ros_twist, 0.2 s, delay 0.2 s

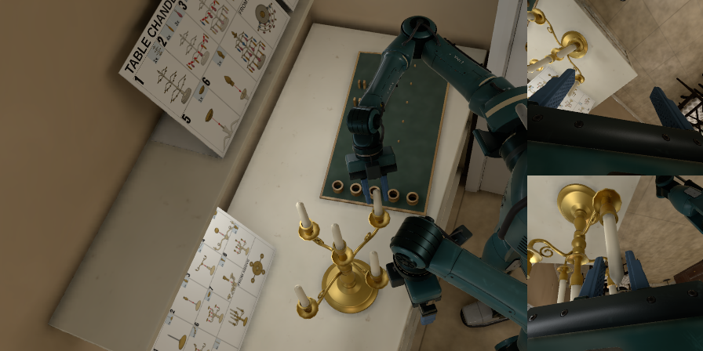R 376 -198 322, 5 49 -87, -99 11 0, 30. L 398 122 582, 0 0 -100, 0 100 0, 110. Base. Camera 525 443 1626, 7 -52 -85, -95 22 -21

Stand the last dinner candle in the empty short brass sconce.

right_twist: {linear: {x: -0.021, y: -0.057, z: 0.101}, angular: {x: 0.00, y: 0.00, z: 0.00}}
right_gripper: {position: 0.050}
left_twist: {linear: {x: 0.000, y: 0.000, z: 0.000}, angular: {x: 0.00, y: 0.00, z: 0.00}}
left_gripper: {position: 0.110}
cmd_vel: {linear: {x: 0.000, y: 0.000}, angular: {z: 0.00}}
